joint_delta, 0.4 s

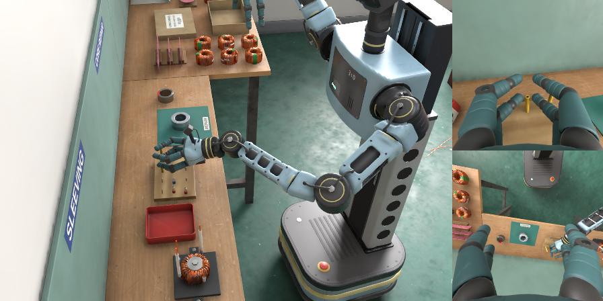R joints -24 147 68 81 -39 115 139, 372 -177 1192, 0 0 -100, 0 100 0, 112, tips 19 -66 131, 19 66 131, -19 66 131, -19 -66 131. L joints 57 22 -66 86 1 -41 150, 692 5 879, 91 -33 -26, -35 -94 0, 14, tips 19 15 131, 19 -15 131, -19 -15 131, -19 15 131. Torso joints 561. Base. Camera 792 1031 1817, -21 -71 -67, -96 29 -1

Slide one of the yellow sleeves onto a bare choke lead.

L500500500500500500500486t500492500i500508500m500508500r500490500 B500500500
